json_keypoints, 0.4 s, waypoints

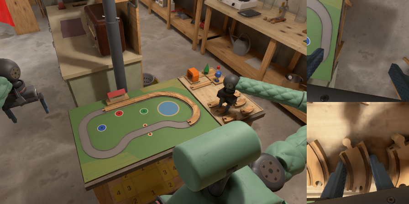R 558 -508 32, 0 0 -100, -98 -20 0, 39. L 618 483 363, 0 0 -100, -1 100 0, 110. Base. Camera -121 265 965, 67 -29 -68, -41 -91 -2
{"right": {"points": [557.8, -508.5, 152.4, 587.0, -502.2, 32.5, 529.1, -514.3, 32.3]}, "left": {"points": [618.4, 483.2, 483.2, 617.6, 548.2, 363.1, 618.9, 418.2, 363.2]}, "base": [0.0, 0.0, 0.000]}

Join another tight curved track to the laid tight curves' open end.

{"right": {"points": [557.6, -451.8, 195.8, 580.4, -448.8, 75.9, 535.5, -454.0, 75.7]}, "left": {"points": [618.1, 483.0, 483.4, 617.4, 547.8, 363.4, 618.7, 417.9, 363.5]}}
